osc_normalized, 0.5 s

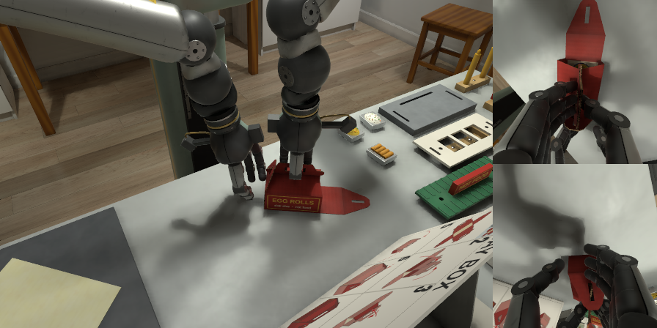R 466 -128 55, 16 21 -96, -80 60 0, 30, tips 0 -25 145, 23 22 147, 0 23 147, -23 22 146. L 498 -42 80, -10 8 -99, 79 -60 -13, 0, tips 0 12 143, 23 -4 146, 0 -3 146, -23 -3 146. Base. Camera 921 -387 577, -65 36 -67, 51 86 -2

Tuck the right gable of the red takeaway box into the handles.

[-0.217, -0.161, 0.217, -0.110, 0.073, -0.005, 0.50, 0.000, 0.000, 0.000, 0.000, 0.000, 0.000, 0.000, 0.000, 0.000, 0.000, 0.000, 0.000, 0.000, 0.000, 0.000, 0.000, 0.000, 0.000, 1.00, 0.000, 0.000, 0.000, 0.000, 0.000, 0.000, 0.000, 0.000, 0.000, 0.000, 0.000, 0.000, 0.000, 0.000, 0.000]
